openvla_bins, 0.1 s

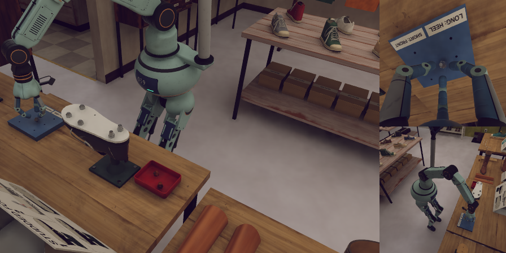R -601 -52 1176, -6 78 62, 12 62 -77, 30, tips 0 -24 145, 20 11 145, -20 11 145. Base. Camera 1561, 6 -79 -61

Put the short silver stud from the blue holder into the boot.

128 132 130 128 128 128 46 128 131 126 124 126 126 131 126 126 128 128 128
